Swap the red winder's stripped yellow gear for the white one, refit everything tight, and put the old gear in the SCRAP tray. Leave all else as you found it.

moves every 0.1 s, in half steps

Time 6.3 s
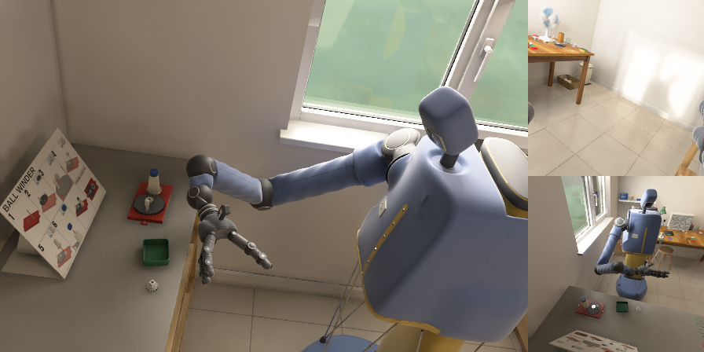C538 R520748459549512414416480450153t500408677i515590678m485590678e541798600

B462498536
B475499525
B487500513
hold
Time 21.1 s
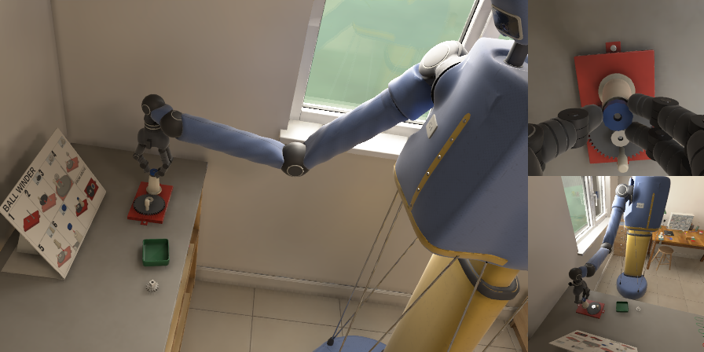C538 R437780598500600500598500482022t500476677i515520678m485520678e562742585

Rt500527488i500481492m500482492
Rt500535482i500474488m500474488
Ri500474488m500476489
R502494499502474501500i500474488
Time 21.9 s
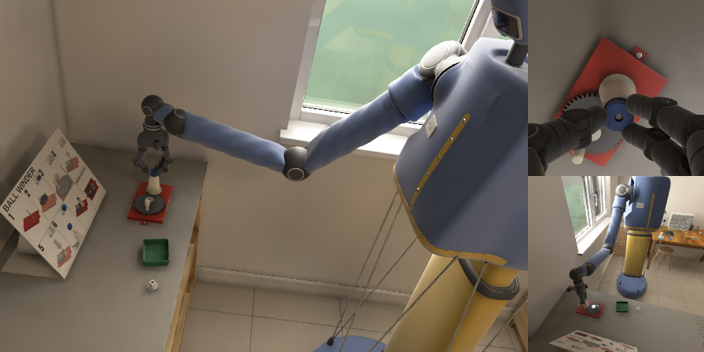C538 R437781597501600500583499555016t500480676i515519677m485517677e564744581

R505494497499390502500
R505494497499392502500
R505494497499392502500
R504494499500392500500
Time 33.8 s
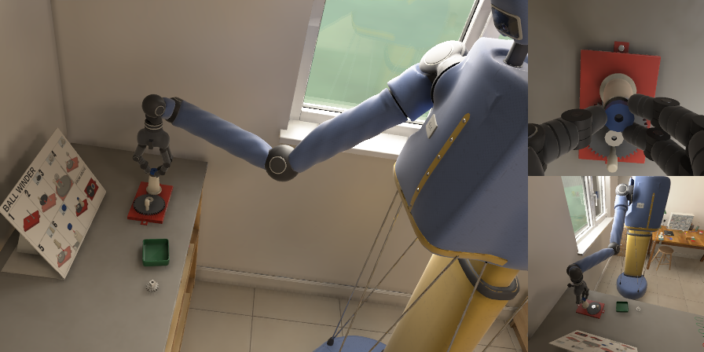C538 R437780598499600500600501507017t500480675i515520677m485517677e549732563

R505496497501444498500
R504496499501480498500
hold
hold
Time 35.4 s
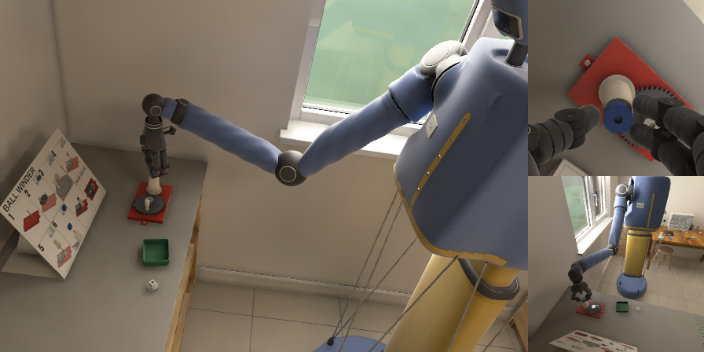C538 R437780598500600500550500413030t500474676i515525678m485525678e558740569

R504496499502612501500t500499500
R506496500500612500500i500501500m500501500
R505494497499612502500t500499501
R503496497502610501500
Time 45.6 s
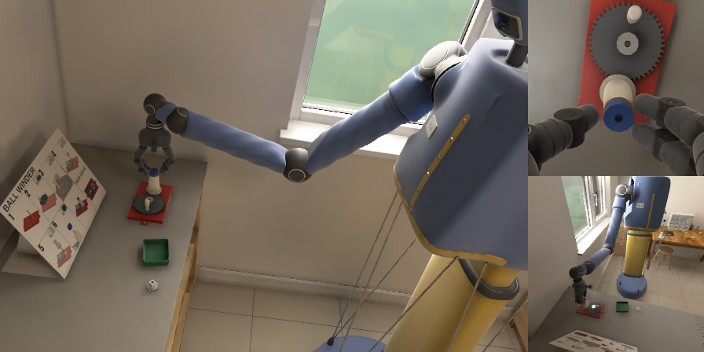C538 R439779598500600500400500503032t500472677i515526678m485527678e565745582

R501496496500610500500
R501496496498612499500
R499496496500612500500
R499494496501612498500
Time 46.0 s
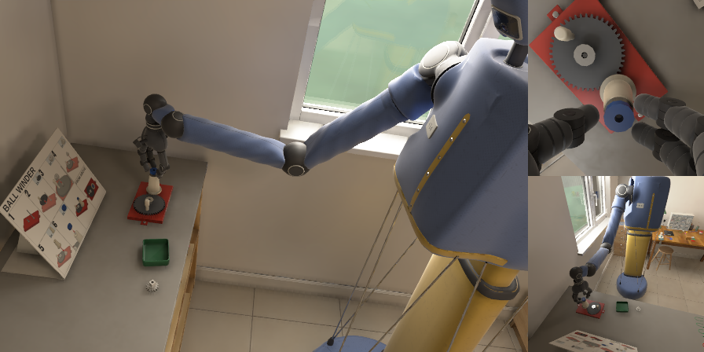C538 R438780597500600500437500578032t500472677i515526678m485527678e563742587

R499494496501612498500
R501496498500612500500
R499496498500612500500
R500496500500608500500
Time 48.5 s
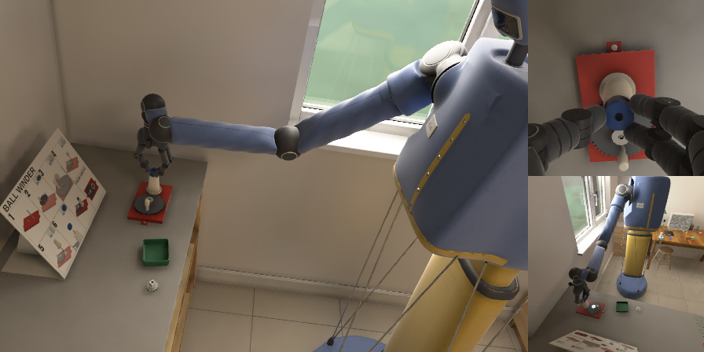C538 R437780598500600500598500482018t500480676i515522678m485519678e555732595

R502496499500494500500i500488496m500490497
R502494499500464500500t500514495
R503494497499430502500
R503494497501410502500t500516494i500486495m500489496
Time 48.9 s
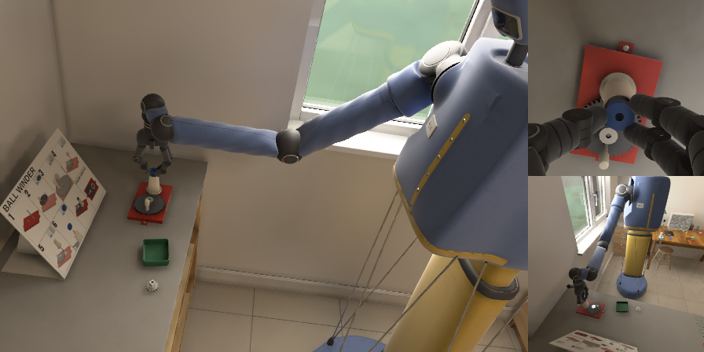C538 R437780598500600500598500520018t500480676i515522678m485518678e556734593

R505496497501398502500t500517493i500485495m500487495
R505496497499390502500t500519492i500484494
R504496499499388502500m500487495
R505496497499388502500
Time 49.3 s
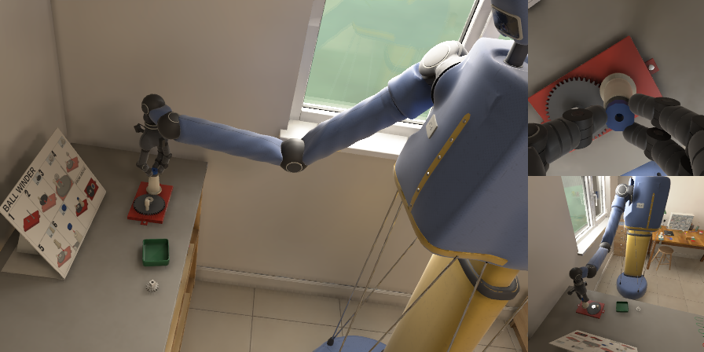C538 R438780597500600500550500587017t500480676i515521678m485518677e561740588

R502494499499388502500
R502496499501388502500
R504496499501388502500
R504494499499388502500
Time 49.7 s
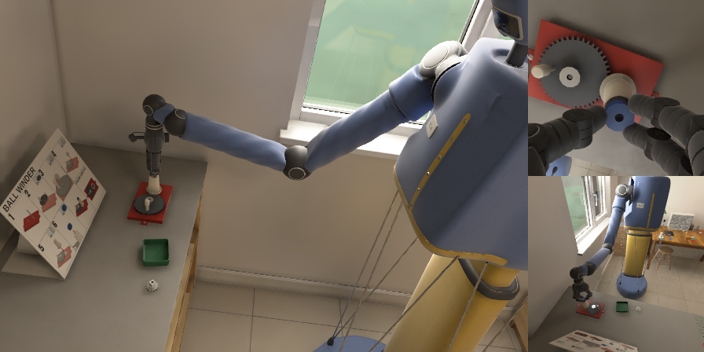C538 R438780597500600500466500594017t500480676i515521678m485518677e564744583

R502496499500388500500
R502496499500394500500
R502496499499408502500
R502496499499418502500
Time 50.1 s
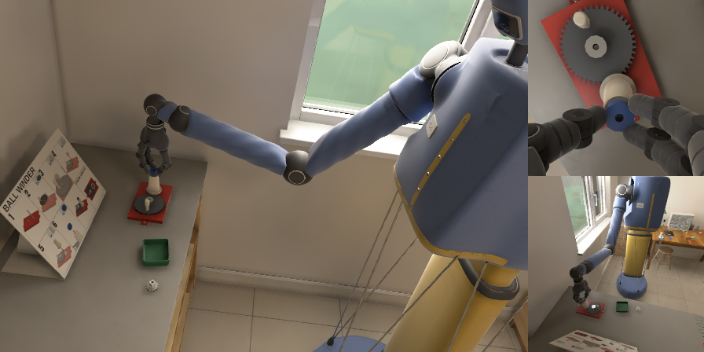C538 R439779598500600500410499543017t500480676i515521678m485518677e565745578

R502496499500410500500
R502496499500398500500
R502496499500392500500
R502496499500388500500
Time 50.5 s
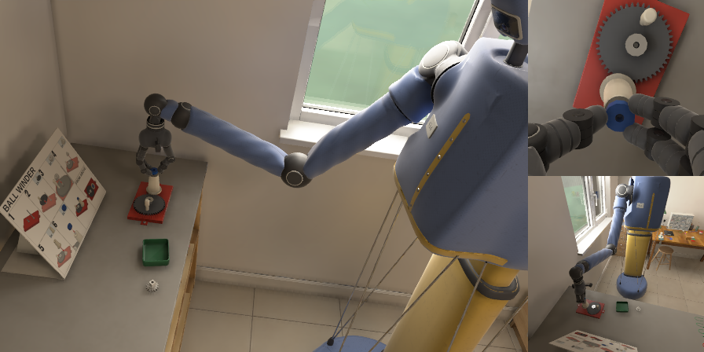C538 R438779598499600500406499465017t500481676i515521678m485518677e564745573

R501496498501388498500
R501496496501388498500
R503496497500388500500
R503496497500388500500
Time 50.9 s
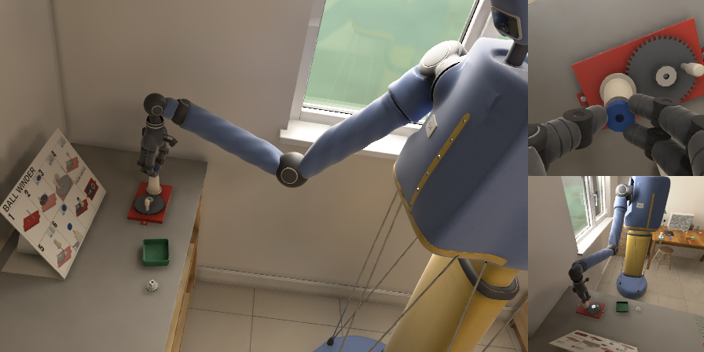C538 R438779599499600500466500406017t500481676i515521678m485518677e559741569

R503496497501386498500
R504496495501386498500
R504496495501388498500e461462492
R504498495501390498500
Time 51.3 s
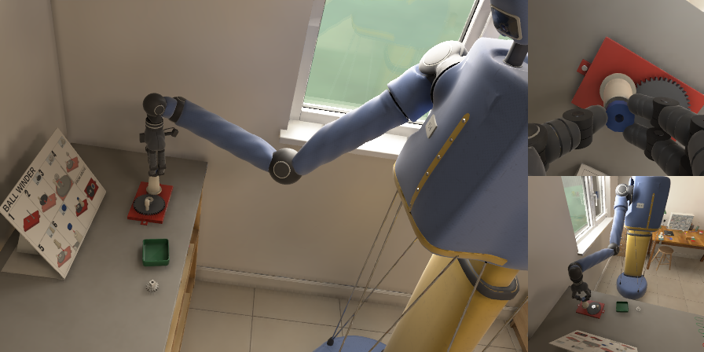C538 R437779598499600500551501414017t500480676i515520677m485518677e553735565

R504498495501394498500e472470504
R504496495501400498500e485484510
R503496497501418498500e494492515
R505492497501456498500
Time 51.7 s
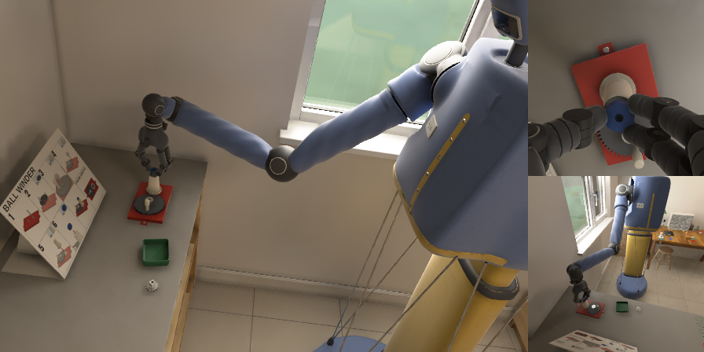C538 R437779598500600500594500465017t500480676i515520677m485518677e550732563

R504484499500488500500e500502513
R504474499e507508512
R504470499e507506512
Re502500515
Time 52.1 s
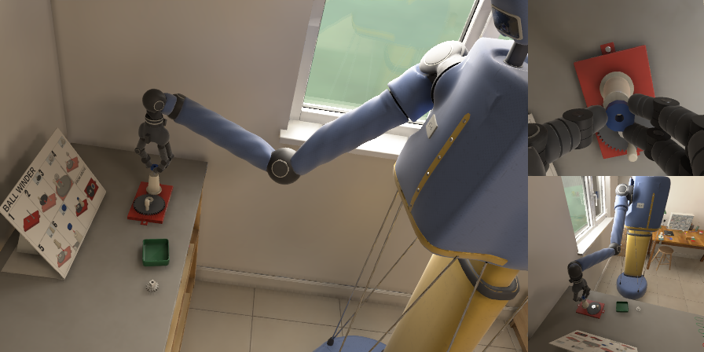C538 R437775598500600500594500467016t500480676i515520677m485518677e551733562

R502494499
hold
hold
R523494501501540504500
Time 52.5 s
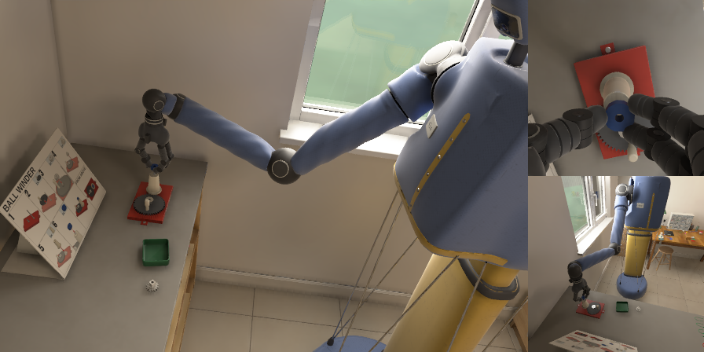C538 R438775598499600500593501463016t500480676i515520677m485518677e551734562

R544494505500580508500
R553496503499594510500
R551498503497594512500
R547504504495594511500
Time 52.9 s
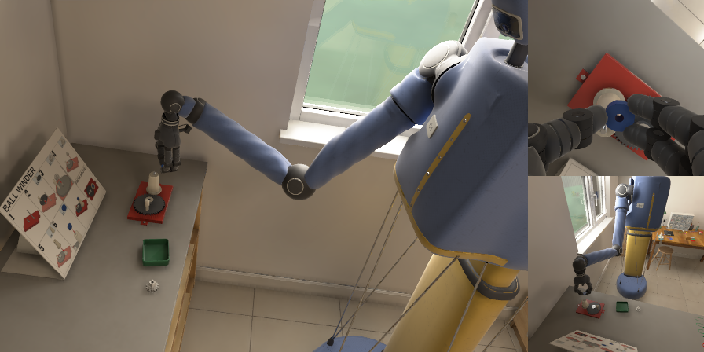C538 R448775599491600501545505411016t500480676i515520677m485518677e565746559

R544508505493596508500
R544512505492596506500i500487495m500487495
R543516504490596505500
R537524503490596505500
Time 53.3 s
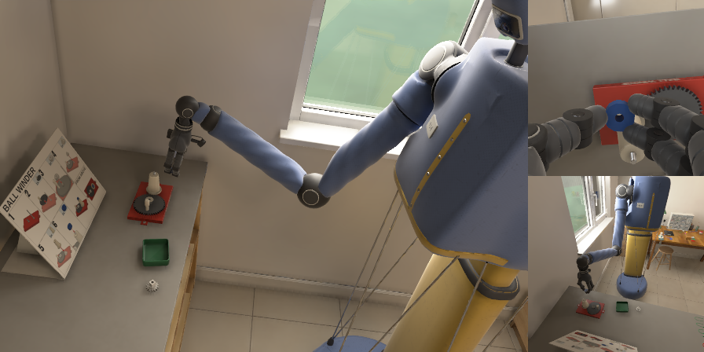C538 R457778601487599503472499404017t500480676i515521677m485518677e580756563

R532532503489596501500
R527542502488596497500
R520550502489594495500
R518556501490592493500
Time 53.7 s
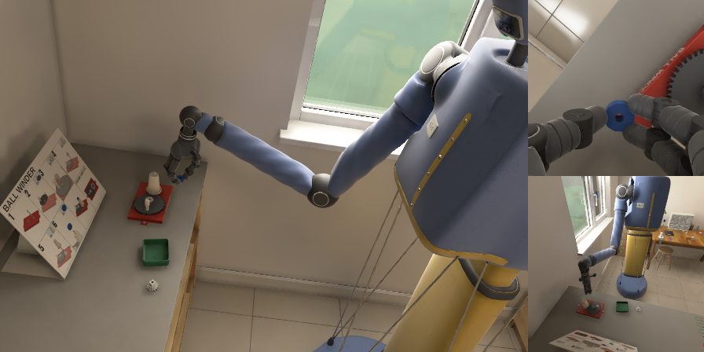C538 R463789601492600502415494448017t500480676i515521677m485518677e589761570

R516558501492592493500
R516558501494592492500
R517558499497584491500
R511548499497554495500
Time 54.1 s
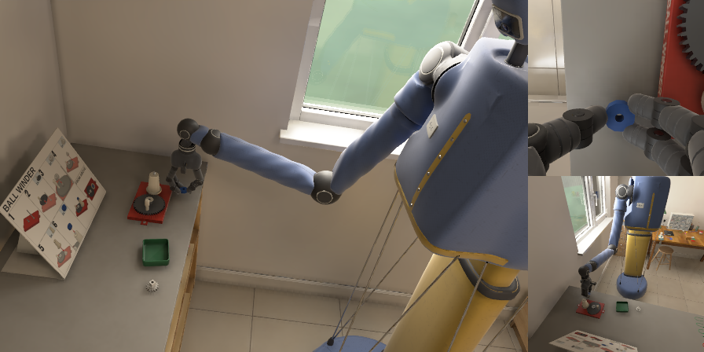C538 R466803602500600500401500512017t500480676i515521677m485518677e592762577

R505534497498522499500
R503516497
hold
hold
Rt500514495i500490497m500490497
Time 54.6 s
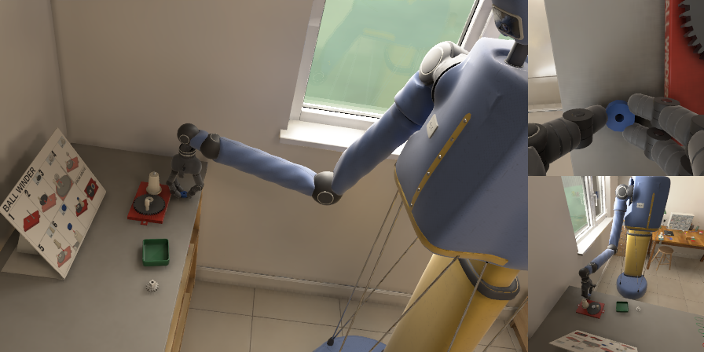C538 R466807602500600500401500517017t500480676i515521677m485518677e593763576

Rt500505498i500496499m500497499
R501494498t500499500i500501500m500501500
Rt500498500i500502500m500502500
Rt500497500i500503500m500503500
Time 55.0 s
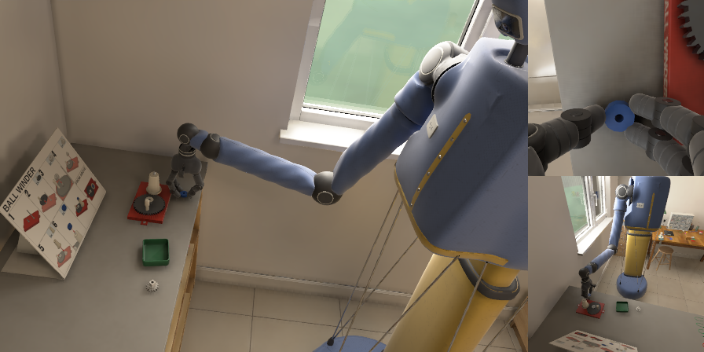C538 R466807602500600500401500516021t500478677i515522678m485520678e593763576

R502492499500508500500t500496500i500504500m500503500
R501472498501540502500t500487500i500512500m500513500
R497452497502570509500t500484500i500515500m500516500
R495454494503576518500i500511500
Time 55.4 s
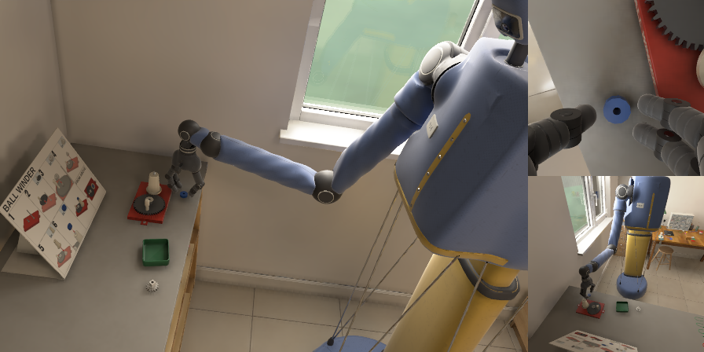C538 R465801601497600501410497544044t500466677i515533678m485531678e594763579

R492466493504570522500m500507500
R490474491505564525500
R488476490507562527500
R491478489508560529500
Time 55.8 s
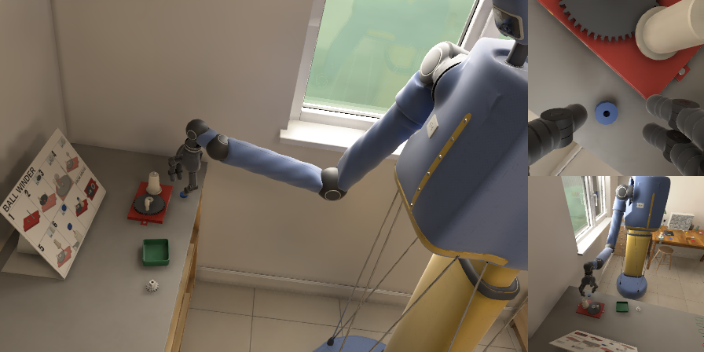C538 R463795600480598510446480582056t500460677i515538678m485538678e600764586

R489476488508556529500
R487476488505552531500
R487478488505548533500
R489478486504540537500
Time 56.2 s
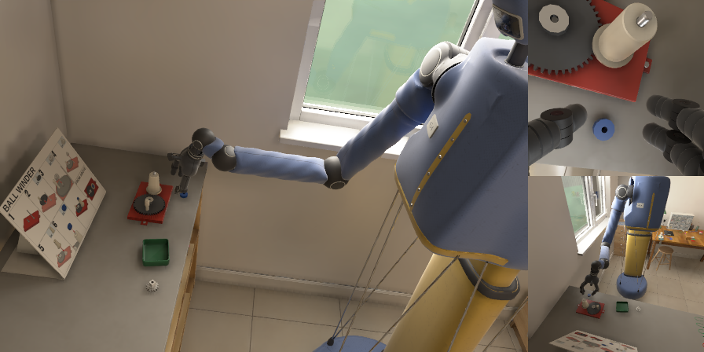C538 R459791598466590527490468594056t500460677i515538678m485538678e603762602

R487478488501530538500
R487482488496522541500
R489484488492514541500e562548412
R492486491490508541500e581552397
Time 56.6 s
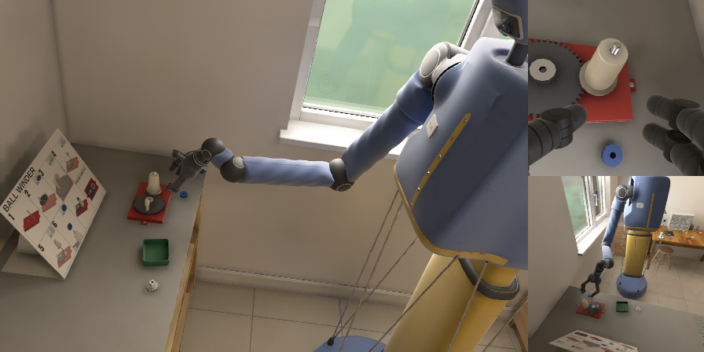C538 R455787596446578532517473595056t500460677i515538678m485538678e610766597

R492488493486504540500e586546386
R488492497482500539500e578538371
R484498499482498539500e562528377
R472512502485498531500e531514411
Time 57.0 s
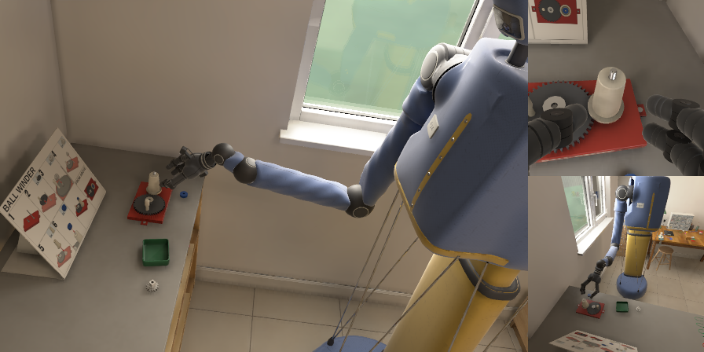C538 R451785595427564524524491597056t500460677i515538678m485538678e625773573

R461526505487496521500e499502448
R453532509492496512500e476496476
R458532508e468492495
R475520505
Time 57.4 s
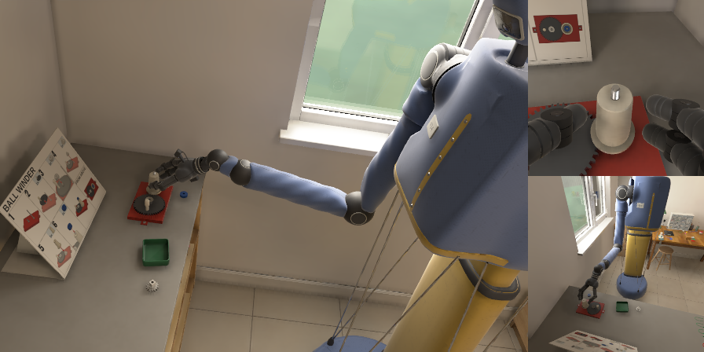C538 R441791597420558519523500597056t500460677i515538678m485538678e621773566

hold
hold
hold
R501496496
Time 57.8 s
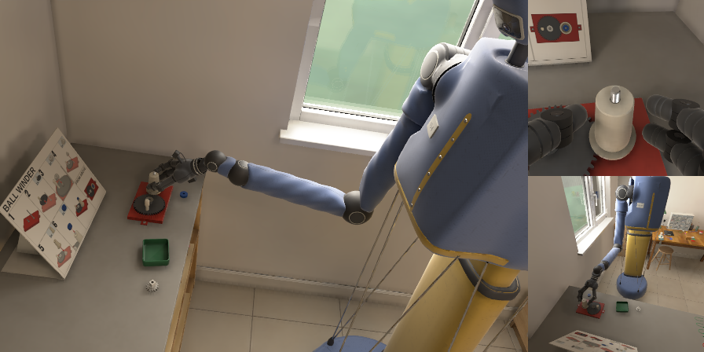C538 R440792597420557519523500597056t500460677i515538678m485538678e621773566

R499498496
R499498496
hold
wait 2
Rt500505500i500495500m500495500
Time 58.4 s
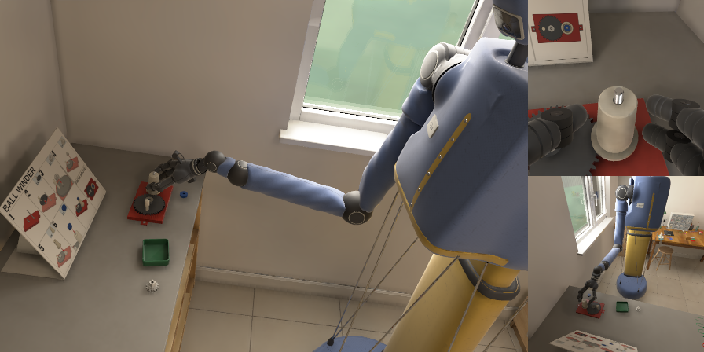C538 R440792597420557518523500597056t500460677i515538678m485538678e621773566

hold
Rt500505500i500495500m500495500
Rt500505500i500495500m500495500
Rt500505500i500495500m500495500
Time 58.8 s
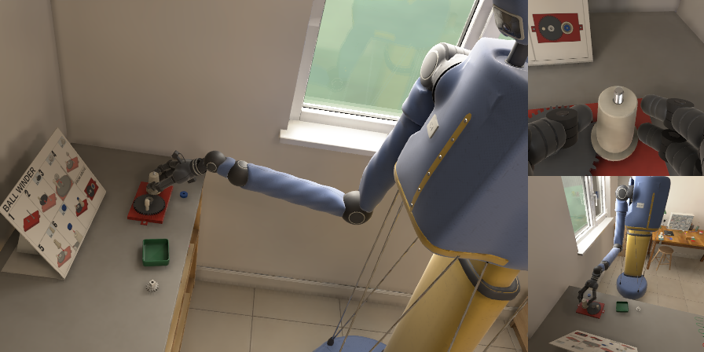C538 R440792597420557518523500597044t500466677i515533678m485532678e621773566

Rt500505500i500495500m500495500
Rt500505500i500495500m500495500
Rt500505500i500495500m500495500
Rt500499500i500495500m500500499
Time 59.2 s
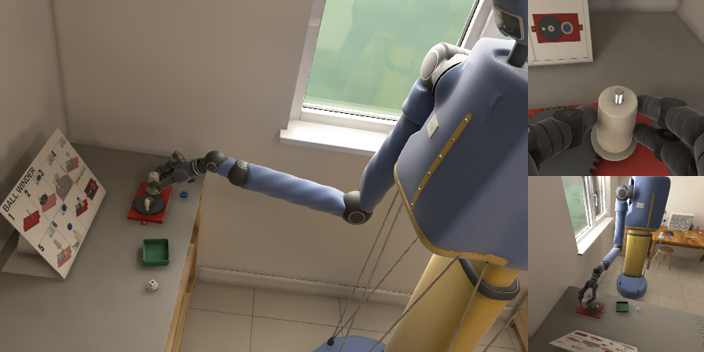C538 R440792597420557518523500597033t500472677i515527678m485528678e621773566

Rt500499500i500495500m500501500
Rt500508498i500496499m500494499
Rt500516495i500492497m500489497
Rt500514496i500493497m500491498
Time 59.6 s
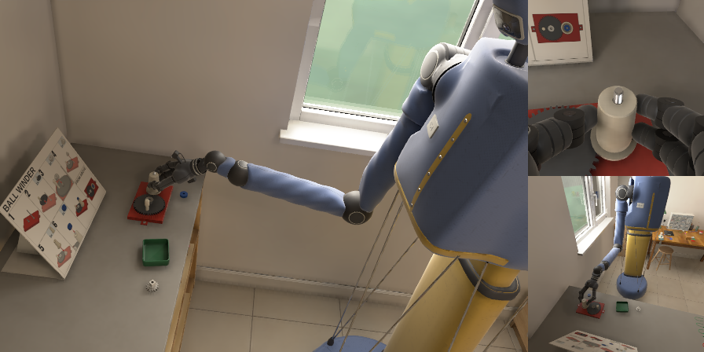C538 R440792597420557518523500597031t500473676i515525678m485527678e621773566

Rt500513496i500491497m500490497
R501486498t500513496i500490497m500489497
R502472499t500514496
R502448499
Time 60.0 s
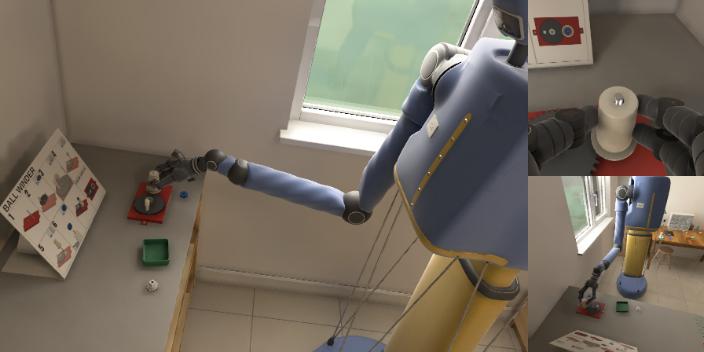C538 R440790597420557518523500597030t500473676i515525678m485527678e620773566

R501424498t500514495m500488496
R501410498t500515495i500489497e476494512
R501406498t500517494i500488496m500486496e474494517
R501428498t500518493i500486495m500485495
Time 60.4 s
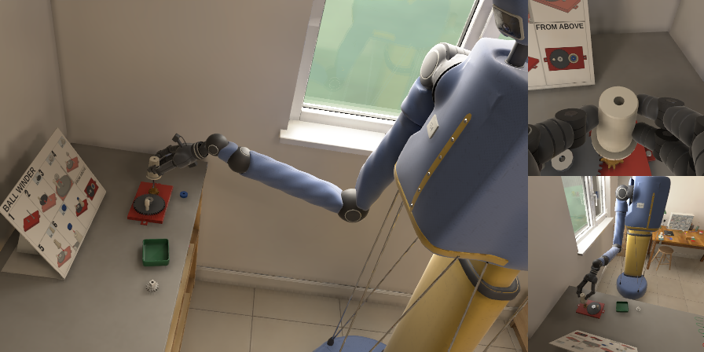C538 R440772597420557518522500597030t500474676i515525678m485527678e617772568

R502466499t500519493
R502490499
Rm500484495
hold
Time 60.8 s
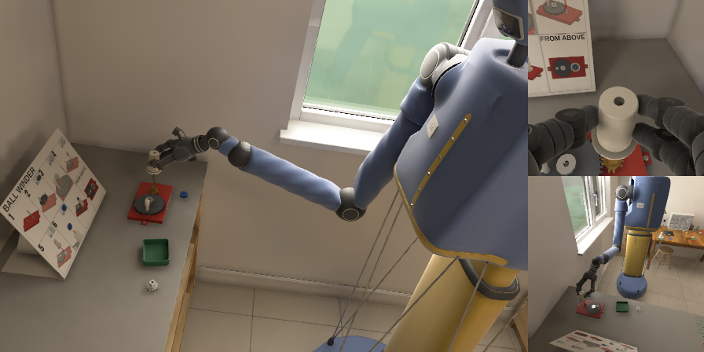C538 R440768597420557518522500597030t500474676i515525678m485527678e615771568

R507496519
R516496557501502498500
R524498582
R526504589501498498500e498498508
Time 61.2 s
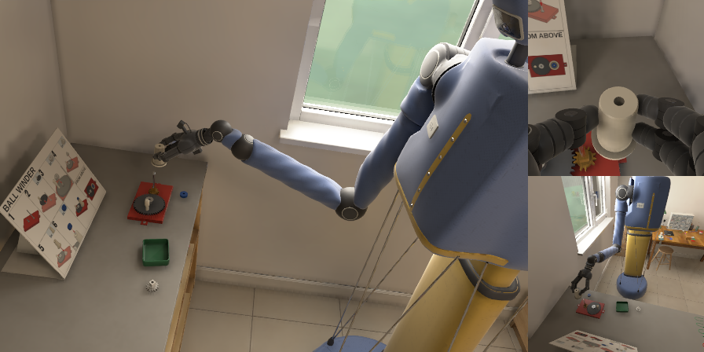C538 R443768610421558519523500597030t500474676i515525678m485527678e616771569

R524520582501498496500
R520540573
R516560553
R511576533500500500500
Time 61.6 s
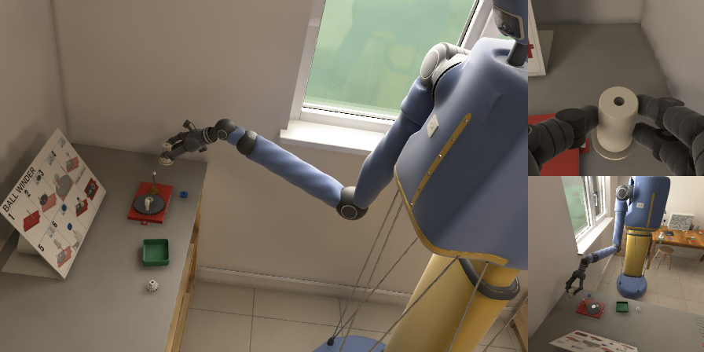C538 R446780625422560518522499597029t500474676i515525678m485527678e617772570

R508582521e514504510
R506580514e513504512
R505568510e508502507
R505548504e505500504
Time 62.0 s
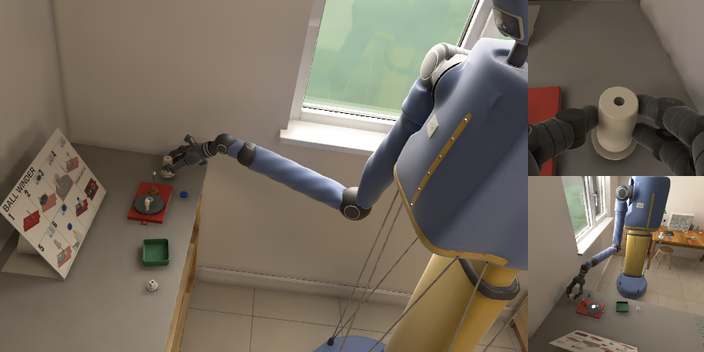C538 R447797628422560518522499597029t500474676i515525678m485527678e621773571

R504524499
R503506497
hold
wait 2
Rt500509497i500493498m500492498
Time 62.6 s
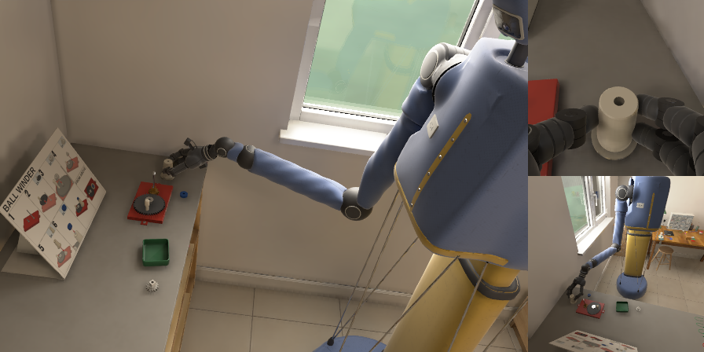C538 R447799628422560519522499597029t500474676i515525678m485527678e621773571

Rt500501500i500499500m500499500
Rt500499500i500501500m500501500
Rt500498500i500503500m500503500
Rt500497500i500504500m500504500
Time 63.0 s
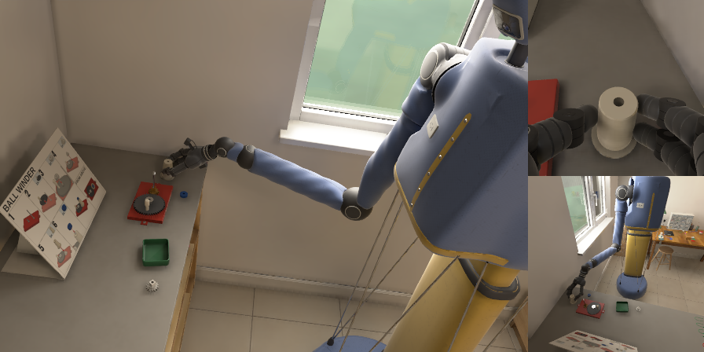C538 R447799628422560519522499597034t500471677i515527678m485528678e621773571

Rt500492500i500509500m500508500
Rt500489500i500510500m500509500
Ri500508500
hold
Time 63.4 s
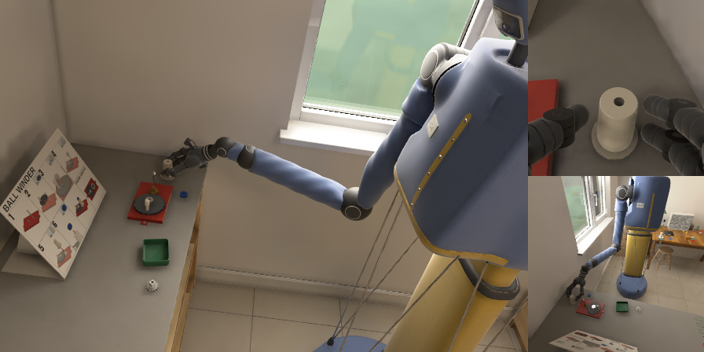C538 R447799628422560519522499597054t500461677i515537678m485537678e621773571

hold
R518484495
R545462488
R568450476502496499500
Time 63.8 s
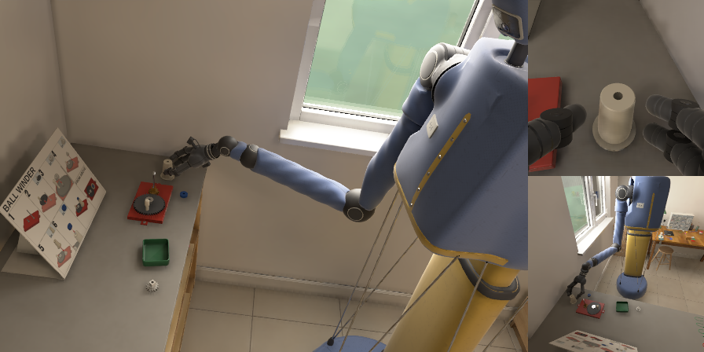C538 R452796627422560519523499597056t500460677i515538678m485539678e625774570

R576454462509488497500e566512495
R566468453516480496500e566508509
R548482443518474495500e553504518
R525490438521470494500
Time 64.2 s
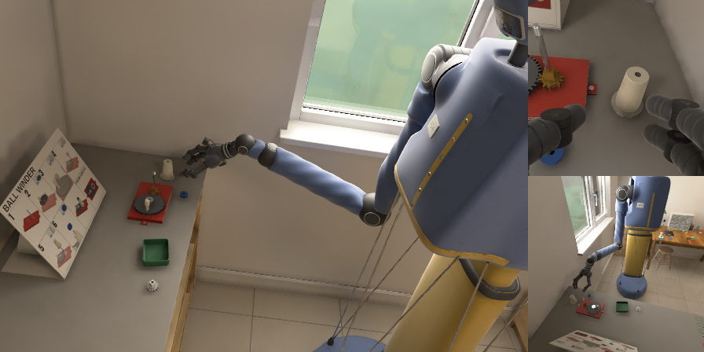C538 R466789617422560514509488599056t500460677i515538678m485539678e640775570

R502494438523470494500
R475490436523470494500
R452490438521470494500
R430494442518472495500
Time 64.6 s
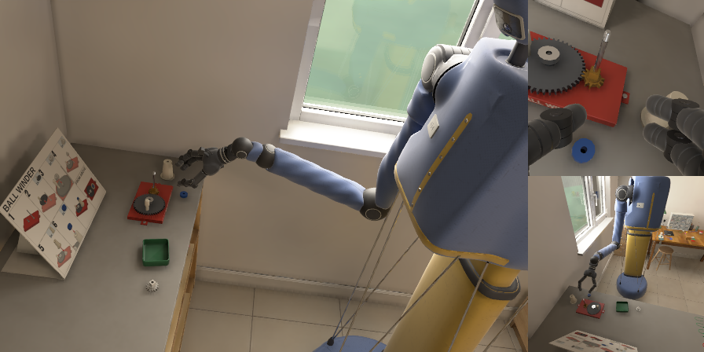C538 R461788603422562508486471595056t500460677i515538678m485539678e638775578

R414498451515478498500e421486535
R412508465509484498500e419484526
R417524484504492499500
R441524495
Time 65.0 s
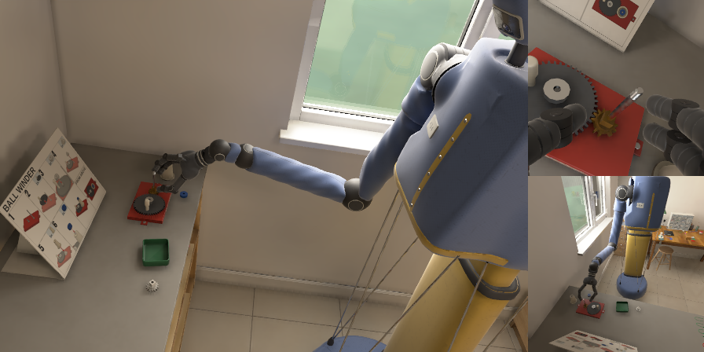C538 R442791596423563504475464590056t500460677i515538678m485539678e621771583

R475508499
hold
hold
hold
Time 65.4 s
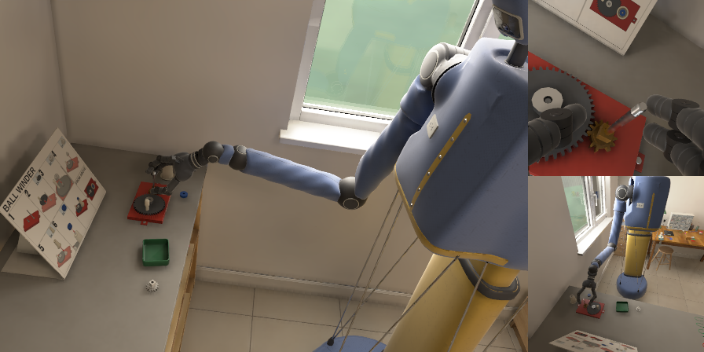C538 R438793596422563503475464590056t500460677i515538678m485539678e618771583

R500518500500498500500t500509500i500491500m500491500
R500534500500496500500t500512500i500488500m500488500
R502526501t500512500i500488500m500488500
R504512499t500502499i500498499m500498499
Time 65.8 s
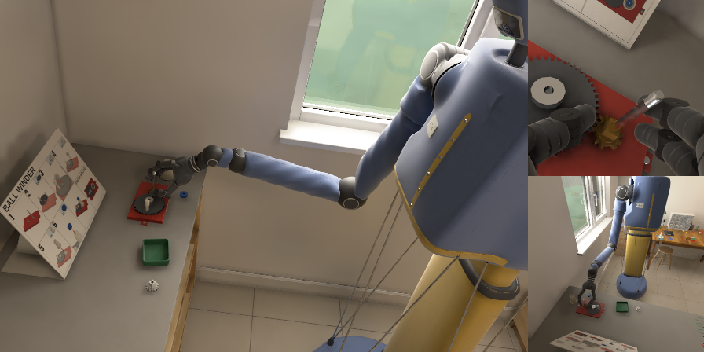C538 R438798596422563502473464589035t500471677i515528678m485528678e619771583

R502506499t500508497i500494498m500493498
R502506499t500502500i500498500m500498500
R502504499t500507499i500494499m500494499
Rt500512497i500491498m500491498
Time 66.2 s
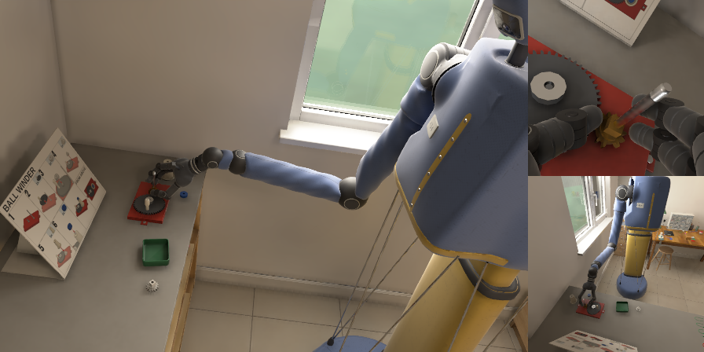C538 R438800596422563502473464589025t500476675i515524677m485524677e619771583

Rt500517494i500486496m500486496
Rt500514495i500488497m500488497
Rt500508497
Rt500490505i500504504m500506503
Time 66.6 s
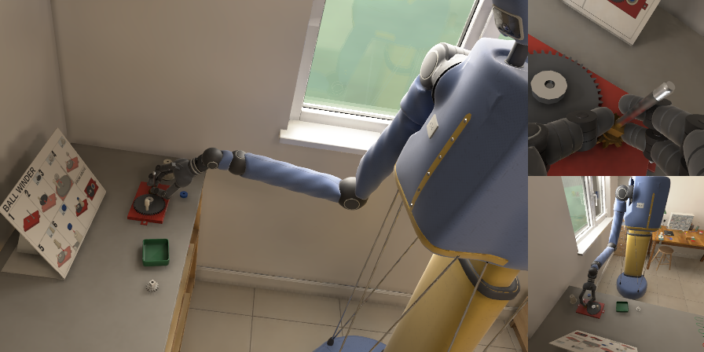C538 R438800596422563502473464589005t500487672i515512674m485516676e619771583

Rt500493504i500507503m500504502
Rt500498502i500503502m500501501
Rt500506498i500497499m500494498
R501498498t500508497i500494498m500493498
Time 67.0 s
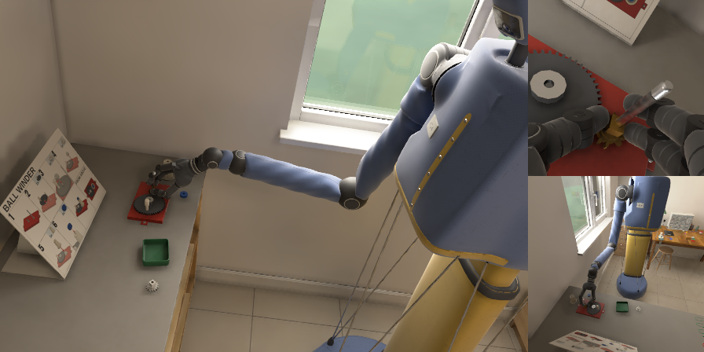C538 R438800596422563502473464589011t500483675i515515677m485517677e619771583

Rm500494498
R502494499t500502500i500499500m500497500
R502484499
R502470499
